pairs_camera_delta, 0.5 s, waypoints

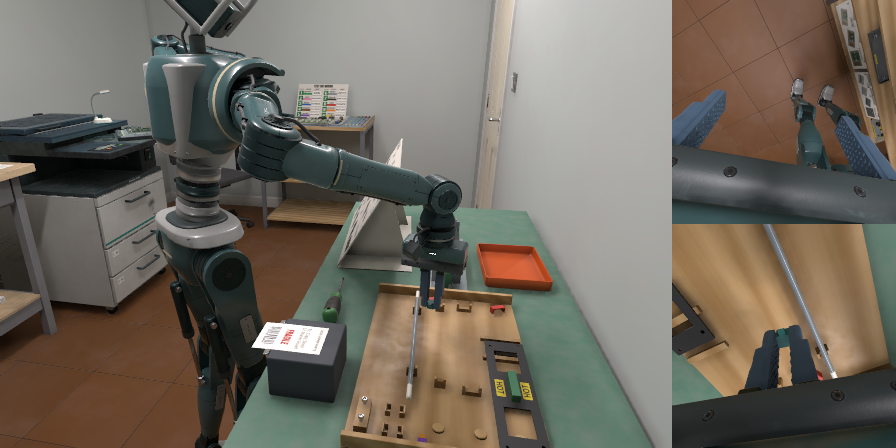R 180 144 877, 1 94 35, -91 -14 39, 12. L -265 -332 1631, 1 94 35, 62 27 -73, 110. Base. Camera 532, -1 -94 -35

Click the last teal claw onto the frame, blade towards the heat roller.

R: position x=+26 y=-49 z=+98 rotation rx=-0.1 ry=-38.2 rz=-14.4 grip=-12 | L: position x=+0 y=+0 z=+0 | base forward=+0 left=+0 turn_left=+0.0
